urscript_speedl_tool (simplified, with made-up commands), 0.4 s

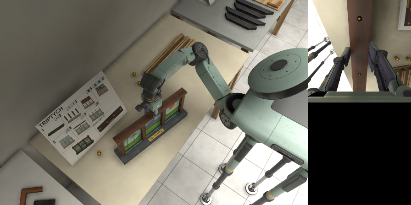R -13 1132 641, 0 100 0, -65 0 76, 39. Base. Camera 1360, 0 85 53, 100 0 0

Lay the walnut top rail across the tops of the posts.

speedl(in_tool([0.000, -0.001, 0.019, -0.01, -0.01, -0.01]), a=5)
rq_move(193)
set_base([0.000, 0.000, 0.000])
